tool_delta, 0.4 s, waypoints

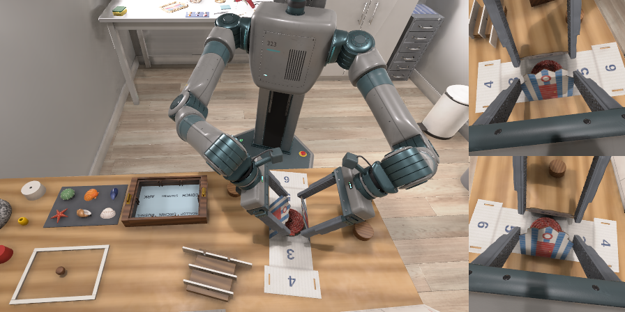R 142 602 336, 59 81 -5, -8 0 -100, 102. L 200 601 331, -58 81 5, 9 0 100, 101. Base. Camera 667, 2 75 66, 100 -2 0

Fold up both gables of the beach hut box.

R499497500500500500526 L500500502499500499491 B500500500
